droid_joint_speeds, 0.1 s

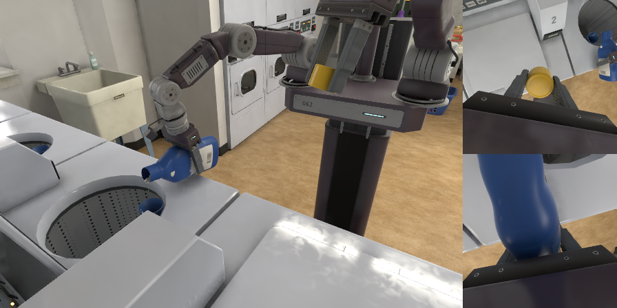R joints 19 69 50 -2 72 167, 496 -350 28, -20 3 -98, -9 -100 -1, 60. L joints -12 36 40 6 85 161, 561 54 366, 29 -17 -94, -52 -85 -1, 49. Torso joints 762. Camera 1043 200 512, -70 -51 -51, -56 82 -4

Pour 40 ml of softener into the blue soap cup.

[0.00, 0.01, -0.02, 0.00, 0.01, 0.00, 0.54, 0.00, 0.01, -0.02, 0.00, 0.01, 0.00, 0.65, 0.000]
